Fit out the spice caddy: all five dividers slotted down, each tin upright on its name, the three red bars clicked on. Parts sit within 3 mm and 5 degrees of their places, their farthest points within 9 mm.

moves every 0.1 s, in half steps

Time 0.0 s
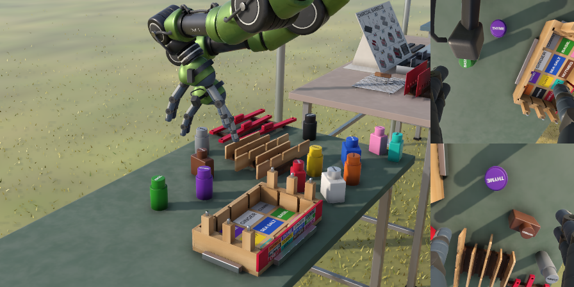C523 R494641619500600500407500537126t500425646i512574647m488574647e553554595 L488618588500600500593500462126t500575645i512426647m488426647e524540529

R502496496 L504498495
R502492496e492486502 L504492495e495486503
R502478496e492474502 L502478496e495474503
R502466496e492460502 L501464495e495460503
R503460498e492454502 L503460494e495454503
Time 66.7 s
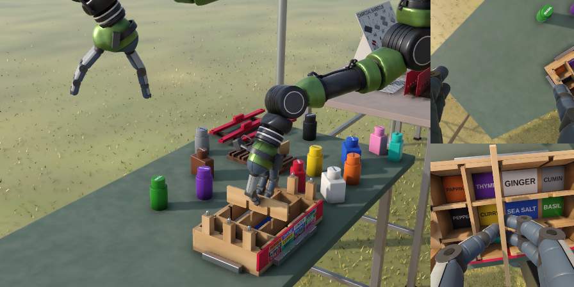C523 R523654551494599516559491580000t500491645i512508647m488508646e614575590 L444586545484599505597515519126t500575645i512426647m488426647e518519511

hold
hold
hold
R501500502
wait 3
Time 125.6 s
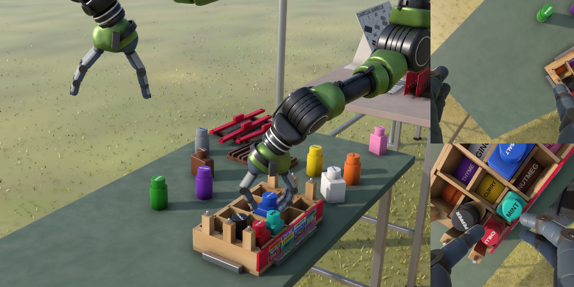C523 R529648537501599514600498507044t500469645i512530646m488530646e611575585 L444586544484599505597515519126t500575645i512426647m488426647e518519511

R585490617494534501500
R588496618494536501500
R585498617494540501500
R585500617494540501500
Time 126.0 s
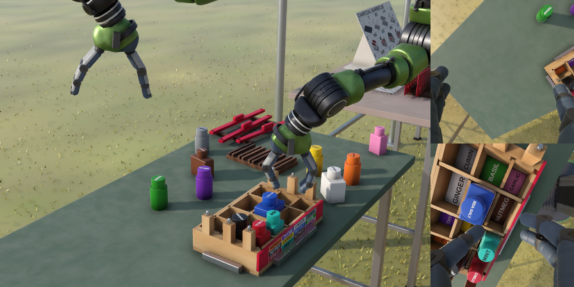C523 R543647557503600509599498486044t500469645i512530647m488530646e628575599 L444586545484599505597515519126t500575645i512426647m488426647e518519511

R587500616493542504500
R588500615493540504500
R588500615493540504500
R587500616496538505500
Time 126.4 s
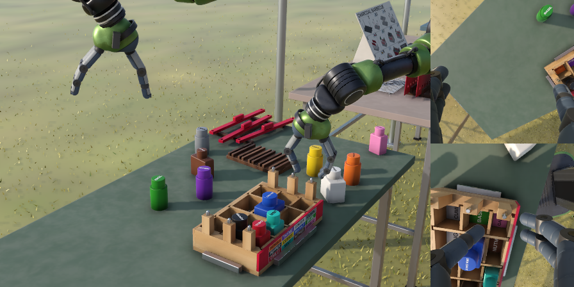C523 R558647578502600503593499463044t500469645i512530647m488530646e648570607 L444586545484599505597515519126t500575645i512426647m488426647e518519511

R586500614496536505500
R581498606498530504500
R572498592498524504500
R556498572499516503500
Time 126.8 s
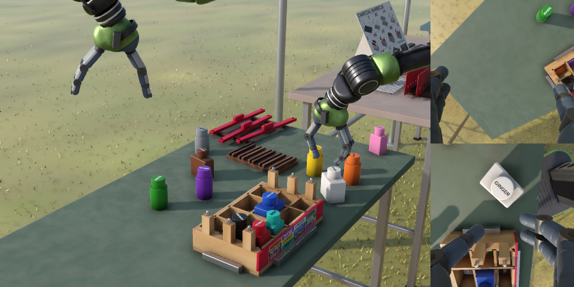C523 R570647595501600500585500447044t500469645i512530647m488530646e666562601 L444586545484599505597515519126t500575645i512426647m488426647e518518511

R542500552501512502500
R523500531
hold
hold
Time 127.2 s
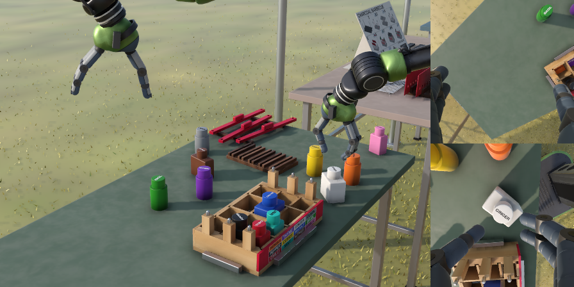C523 R576647604500600500581500441044t500469645i512530647m488530646e671559592 L444586545484599505597515519126t500575645i512426647m488426647e518518511

hold
hold
R503520498
R503540498
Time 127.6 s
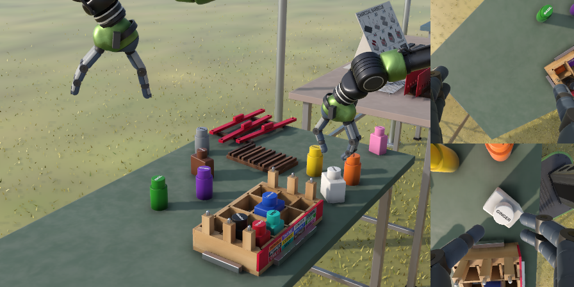C523 R577648604500600500581500441044t500469645i512530647m488530646e671560592 L444586545484599505597515519126t500575645i512426647m488426647e518518511

R503560498
R502568499
R502558499
R502542499
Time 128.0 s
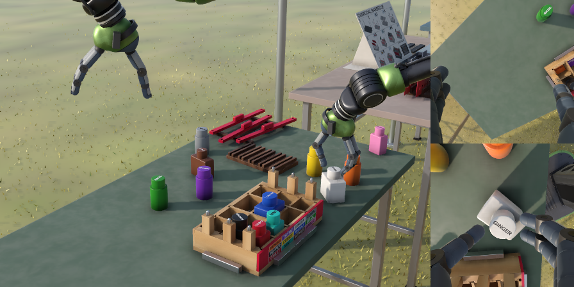C523 R577659604500600500581500441044t500469645i512530647m488530646e667562592 L444586545484599505597515519126t500575645i512426647m488426647e518518511

R501522497
hold
hold
hold
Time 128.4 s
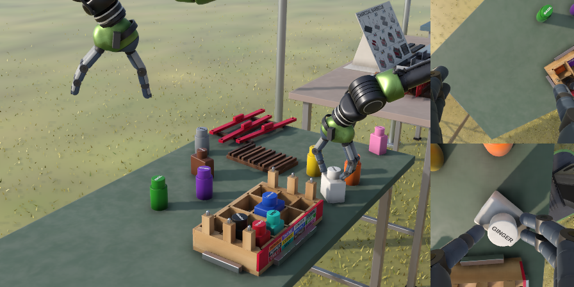C523 R577662604500600500581500441044t500469645i512530647m488530646e666563592 L444586545484599505597515519126t500575645i512426647m488426647e518518511

Rt500504500i500495500m500496500
Rt500505500m500495500
Ri500494500
Rt500504500i500494500m500495500
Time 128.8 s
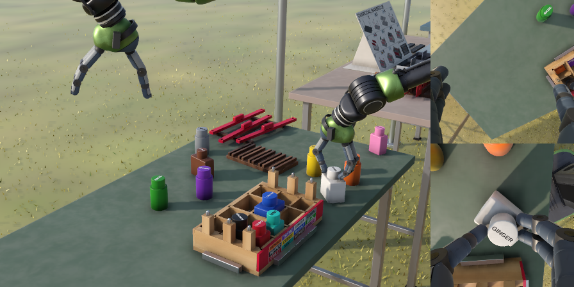C523 R577662604500600500581500441035t500473645i512525647m488526646e666563592 L444586545484599505597515519126t500575645i512426647m488426647e518518511

Rt500504500i500494500m500495500
Rt500504500i500494500m500495500
Rt500499500i500499499m500495500
Rt500504499i500496498m500497499
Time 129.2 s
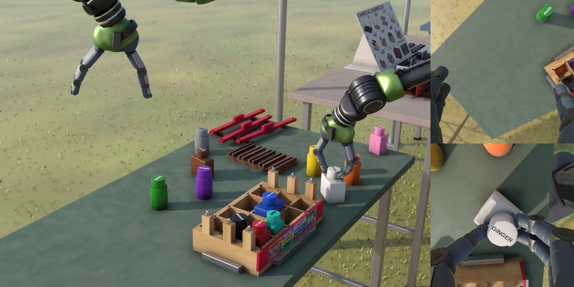C523 R577662604500600500581500441030t500474646i512522647m488522647e666563592 L444586545484599505597515519126t500575645i512426647m488426647e518518511

Rt500513495i500490496m500492497
Rt500520493i500486496m500488496
R502496499t500515495i500489497m500490497
R502482499i500488497
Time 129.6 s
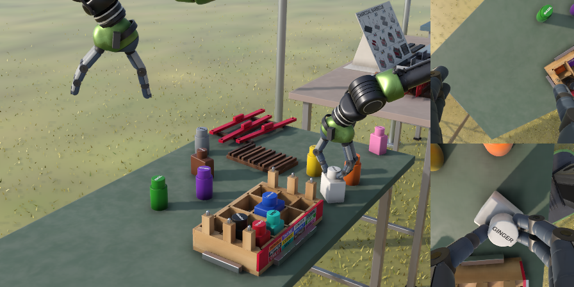C523 R577661604500600500581500441027t500477644i512521646m488522646e666563592 L444586545484599505597515519126t500575645i512426647m488426647e518518511

R502462499
R496432498500506500500
R489406493499512498500
R467388480499522498500t500515495i500486496m500488496
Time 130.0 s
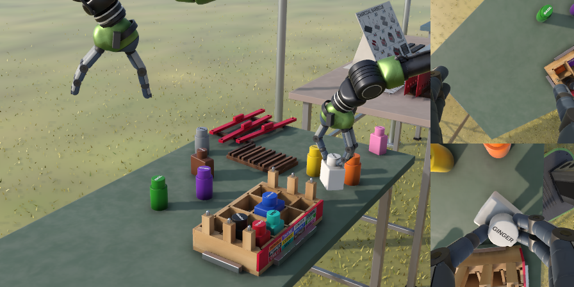C523 R575650603500600500578500438027t500477645i512521647m488522646e669561593 L445586545484599505597515519126t500575645i512426647m488426647e518518511

R443386466499530498500t500518494i500485495m500486495
R415400450499538498500t500520492i500483494m500484494
R395420439499542498500t500519493
R380444429499546498500
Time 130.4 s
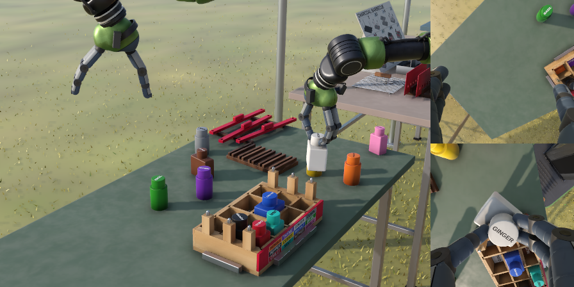C523 R561633595501600499562499422026t500478644i512521647m488521646e658566601 L444586545484599505597515519126t500575645i512426647m488426647e518518511

R375462425497548499500
R371478423497548499500
R371488423497546499500
R372502424499544498500
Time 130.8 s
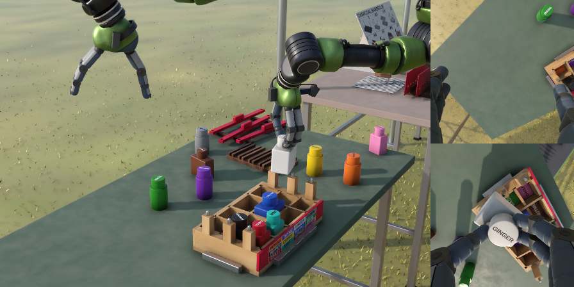C523 R538630582501600497538497407026t500478644i512521647m488521646e630575596 L444586545484599505597515519126t500575645i512426647m488426647e518519511

R377518428499542498500
R397544442500536500500
R423564455498528501500
R457568474498518501500
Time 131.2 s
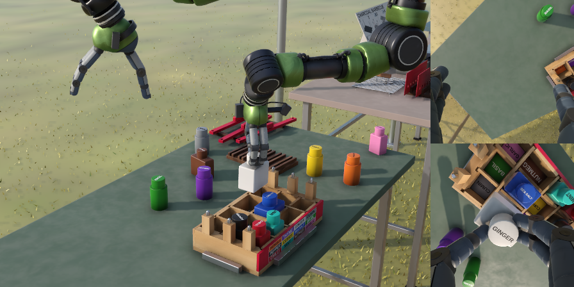C523 R520639572501600497518497402026t500478644i512521647m488521646e606574587 L444586545484599505597515519126t500575645i512426647m488426647e518519511

R481558488
R498534497
R503516501
R503502501
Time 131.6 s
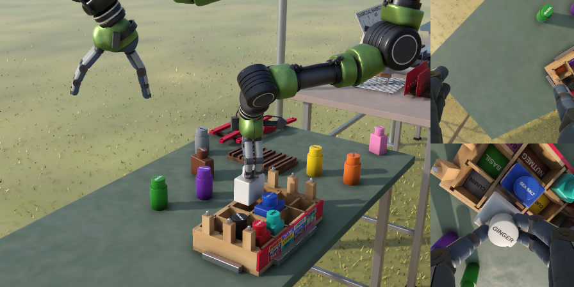C523 R519645571501600497516496401026t500478644i512521647m488521646e602573586 L444586545484599505597515519126t500575645i512426647m488426647e519519511

hold
hold
R502510499502500499500
R501522497502500496500
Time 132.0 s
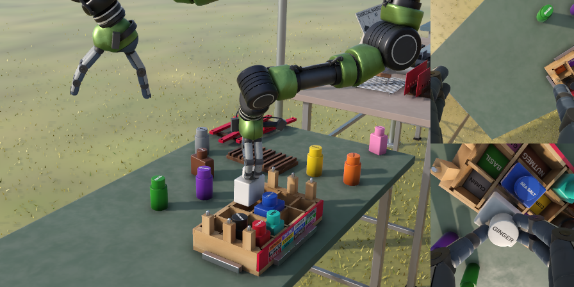C523 R519646571501600497516497401026t500478644i512521647m488521646e601573586 L444586545484599505597515519126t500575645i512426647m488426647e518519511

R501540497
R501550497
R503554501
R503548501
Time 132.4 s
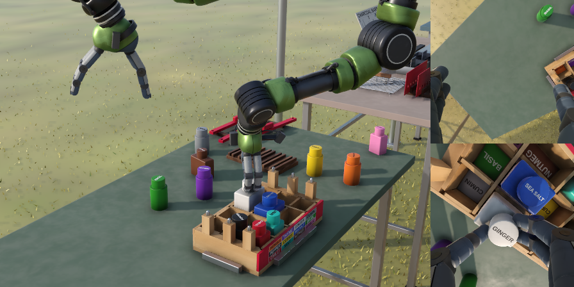C523 R519654571503600498516497401026t500478644i512521647m488521646e598572584 L444586545484599505597515519126t500575645i512426647m488426647e518519511

R502534499
R502520499
R502508499
R503502501
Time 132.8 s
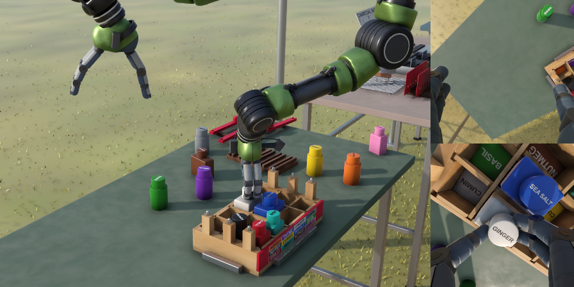C523 R519659570502600498516497401026t500478644i512521647m488521646e596572584 L444586545484599505597515519126t500575645i512426647m488426647e518519511

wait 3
Rt500514495i500487496m500488496
Rt500505499i500496499m500496499
Rt500499500i500501500m500501500
R503496501t500498500i500502500m500502500
R503484501t500497500i500503500m500503500
R501466502t500496500i500504500m500504500
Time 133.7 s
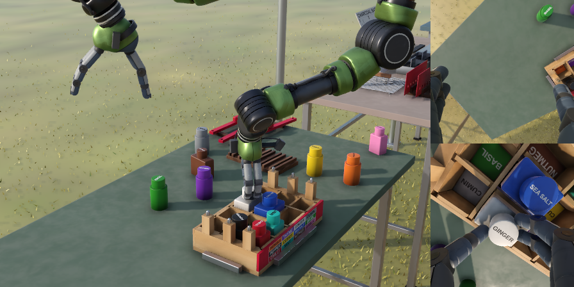C523 R519658571502600498516497401032t500475645i512524647m488524646e597572584 L444586545484599505597515519126t500575645i512426647m488426647e518519511

R498440508500502500500t500493501i500508500m500506500
R493420520500504500500t500495501i500506500
R481408543501506502500
R470410568501508502500
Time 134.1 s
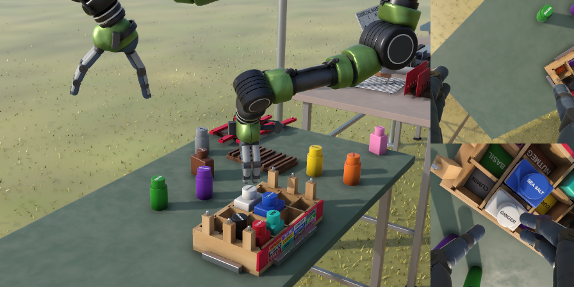C523 R517646574502600497514497401044t500469646i512530647m488530647e599573586 L444586545484599505597515519126t500575645i512426647m488426647e518519511

R460422593503510501500
R451436610502512499500
R445450620503512501500
R443462624503512501500
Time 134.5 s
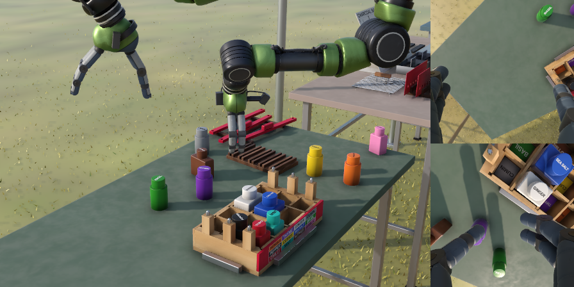C523 R509634591502600498507498400044t500469646i512531647m488530647e595572589 L444586545484599505597515519126t500575645i512426647m488426647e518519511

R444472626503512501500
R442478627504512502500
R443484628504512502500
R443488628504510502500
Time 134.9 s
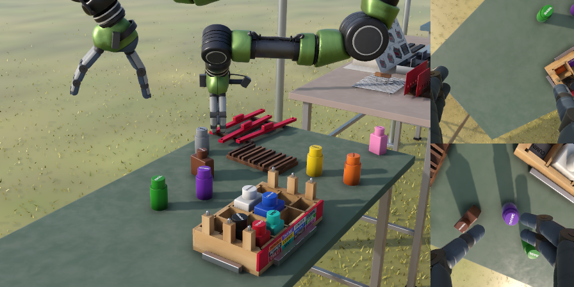C523 R499630614501600499500499400044t500469646i512531647m488530647e585569594 L444586545484599505597515519126t500575645i512426647m488426647e519519511

R447490619501508502500
R452494607501508502500
R463496584
R474496559503504501500
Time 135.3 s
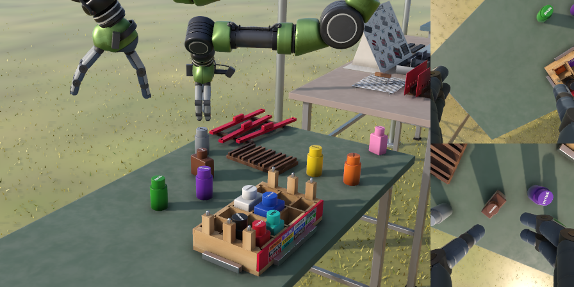C523 R489629633501600499495499400044t500469646i512531647m488530647e574563601 L444586545484599505597515519126t500575645i512426647m488426647e519519511

R489496532
hold
hold
hold
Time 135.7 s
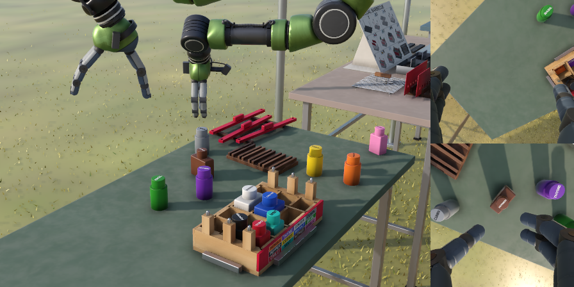C523 R488629637501600500494500400044t500469646i512531647m488530647e571561602 L444586545484599505597515519126t500575645i512426647m488426647e519519511

hold
hold
hold
R502502499 L505502497
R502516499e494512501 L505514497e496506500
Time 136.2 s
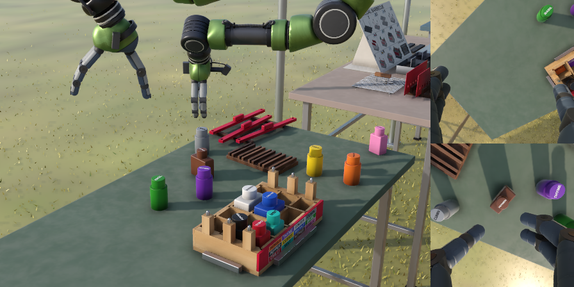C523 R488630637500600500494500400044t500469646i512531647m488530647e571561602 L444586545484599505597515519126t500575645i512426647m488426647e519519511

R502534499e494532501 L507532496e496524500
R502552499e494546501 L507550496e494536501
R502560499e492548502 L505560497e492534502
R502558499e494548501 L503558498e492534502
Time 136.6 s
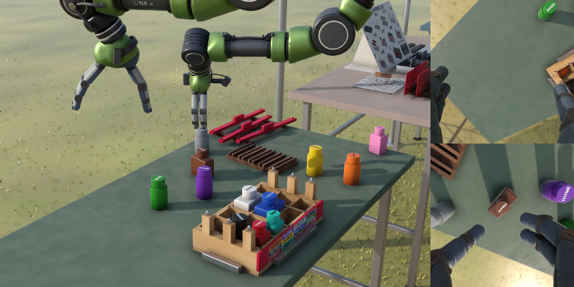C523 R488639637501600500494500400044t500469646i512531647m488530647e571568602 L444596545484599505597515519126t500575645i512426647m488426647e518525511

R502554499e494548501 L506552499e494538501
R502546499e494548501 L506546499e497542502
R503536498e496550500 L508536498e498548501
Re496534500 Le498532501
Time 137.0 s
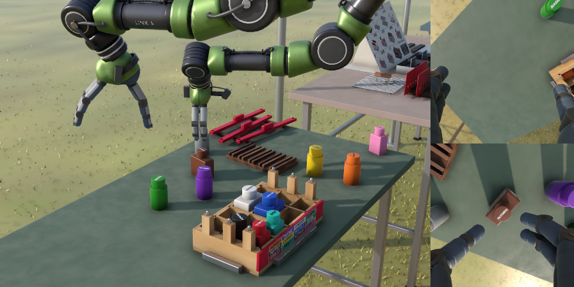C523 R488647637500600500494500400044t500469646i512531647m488530647e571577602 L444604545484599505597515519126t500575645i512426647m488426647e518534511

hold
R502498499
hold
hold
hold
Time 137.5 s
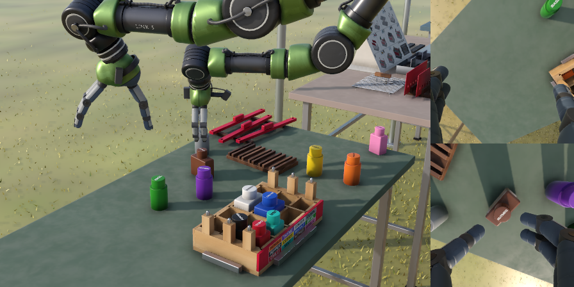C523 R488647637500600500494500400044t500469646i512531647m488530647e571580602 L444604545484599505597515519126t500575645i512426647m488426647e519538511

R504520500t500501500i500499500
R504540500t500504499i500496499m500497499
R504560500t500502500i500497500m500497500
R503566501t500504499i500497499m500497500
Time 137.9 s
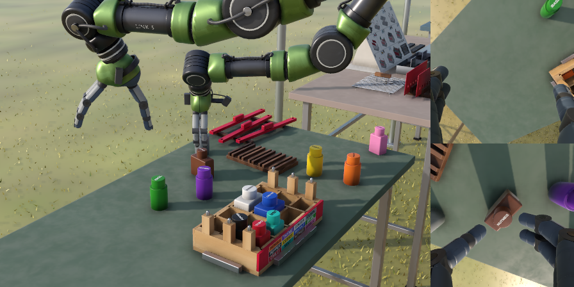C523 R488652637501600500494500400041t500471645i512529647m488529646e570579603 L444604545484599505597515519126t500575645i512426647m488426647e519538511

R503556498t500500501i500499500m500499500
R503540498
R503520498t500499500
hold
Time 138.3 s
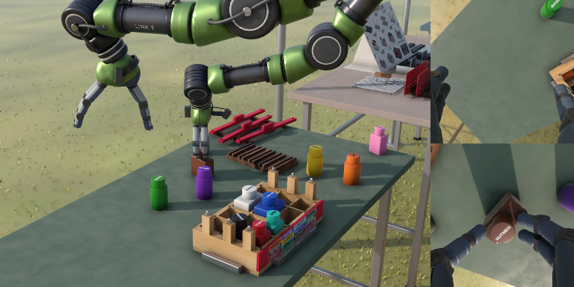C523 R488661637501600500494500400039t500472646i512527646m488527646e568577603 L444604545484599505597515519126t500575645i512426647m488426647e519538511

hold
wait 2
Rt500504500i500496500m500497500
Ri500495500m500496500
Rt500504500
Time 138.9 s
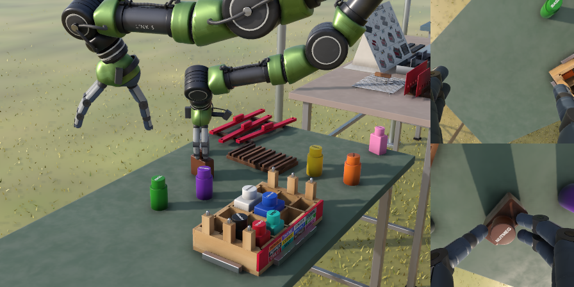C523 R488662637500600500494500400036t500473645i512526646m488526646e568577603 L444604545484599505597515519126t500575645i512426647m488426647e519538511

Rt500504500i500495500m500496500
Rt500504500i500495500m500496500
Rt500504500m500496500
Rt500504500i500495500m500496500
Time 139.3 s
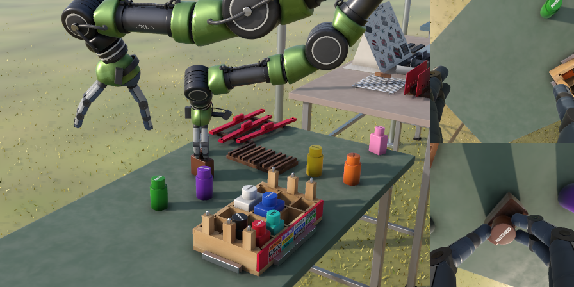C523 R488662637500600500494500400024t500479645i512520647m488521646e568577603 L444604545484599505597515519126t500575645i512426647m488426647e519538511

Rt500499500i500498500m500496500
Rt500501500i500499500m500501500
Rt500509497i500494498m500495499
Rt500517494i500488496m500490497
Rt500522490i500484493m500484494
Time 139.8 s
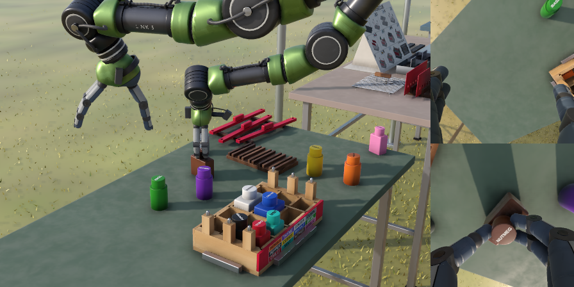C523 R488662637500600500494500400021t500481645i512518647m488519646e568577603 L444604545484599505597515519126t500575645i512426647m488426647e519538511

R502496499t500520491
R502480499t500519492i500483494m500484494
R502460496501496502500
R511430487499486503500
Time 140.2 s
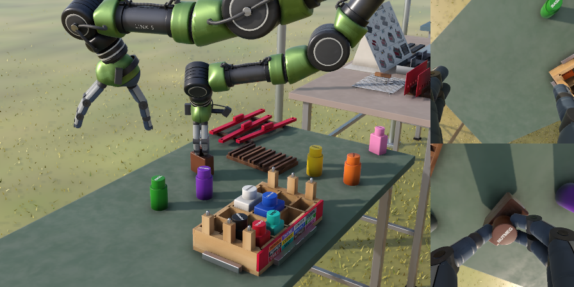C523 R488658637500600500496500400020t500482644i512518646m488519646e569578603 L444604545484599505597515519126t500575645i512426647m488426647e519538511

R521408472498472501500
R538398445500458500500
R552404419500446500500
R567420396499436498500
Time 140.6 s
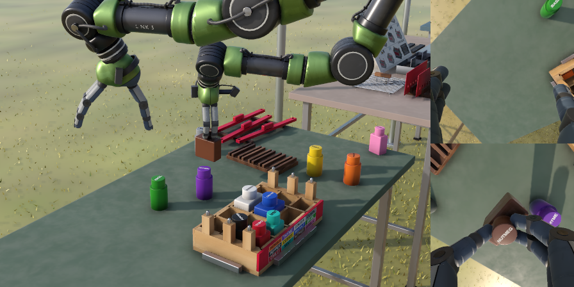C523 R494642627499600500521500402020t500482644i512518646m488519646e582586598 L444604545484599505597515519126t500575645i512426647m488426647e519538511

R574438385499430498500
R579454377499424498500
R580468376497422499500
R580476376497420499500
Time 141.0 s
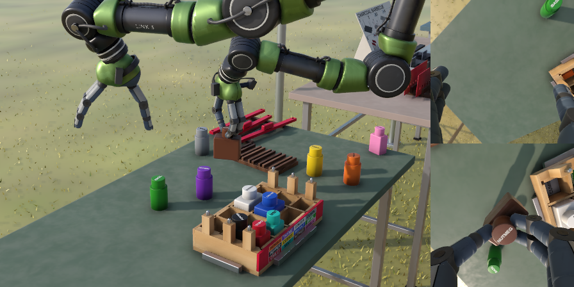C523 R508634607500600499562499421020t500482644i512518646m488519646e602592593 L444604545484599505597515519126t500575645i512426647m488426647e519537511

R579482377497420499500
R579488375498420497500
R579494375498420497500
R580498372498420497500
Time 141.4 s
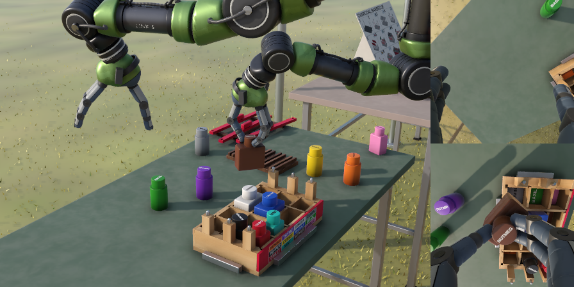C523 R519632588502600500588498453020t500482644i512518647m488519646e618593592 L444604545484599505597515519126t500575645i512426647m488426647e518537511

R580502372497422499500
R580510372497428499500
R579520375497434499500
R571538389498444497500
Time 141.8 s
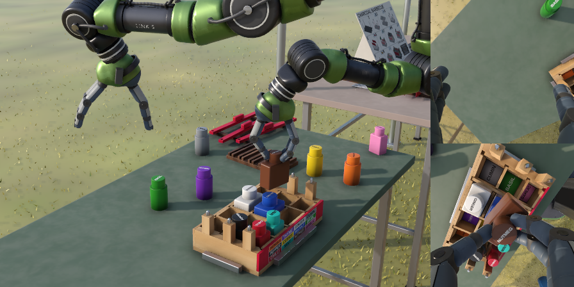C523 R535634564502600501600498500020t500482644i512518647m488519646e629593596 L444604545484599505597515519126t500575645i512426647m488426647e518537511

R558554408498456497500t500518493i500482493m500483494
R537562441499470498500
R520556467497482499500
R509538488
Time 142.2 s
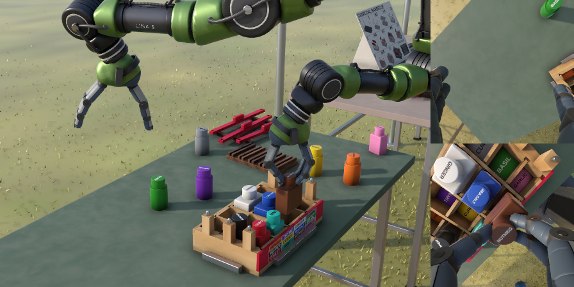C523 R541643554503600501598497518020t500482644i512518646m488519646e631592600 L444604545484599505597515519126t500575645i512426647m488426647e518537511

hold
hold
hold
hold
R500502500501502502500
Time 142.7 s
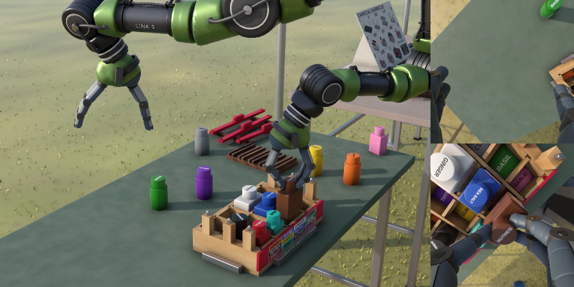C523 R541645554503600500598497518020t500482644i512518646m488519646e632592600 L444604545484599505597515519126t500575645i512426647m488426647e518537511

R500508500501504502500
R501518502
R503528501
R503540501
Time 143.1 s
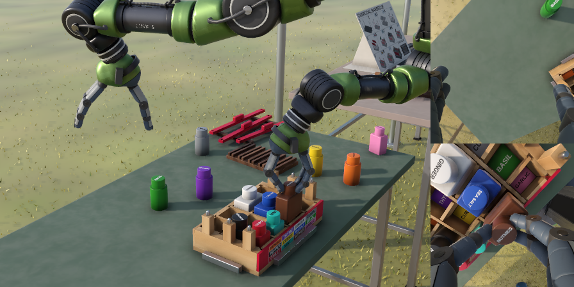C523 R541649554503600500599497516020t500482644i512518646m488519646e632592600 L444604545484599505597515519126t500575645i512426647m488426647e518537511

R502548499
R502550499
R502544499
R502530499
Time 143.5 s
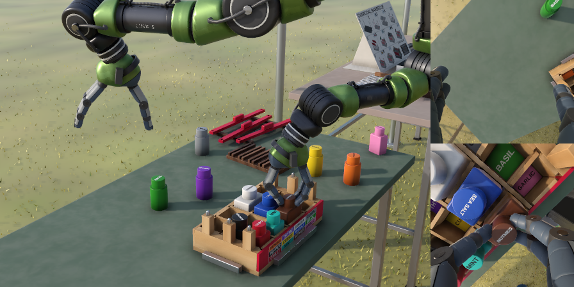C523 R541657554503600501599497516020t500482644i512518646m488519646e631592600 L444604545484599505597515519126t500575645i512426647m488426647e518537511

R502518499
R502508499
hold
R502500499
hold
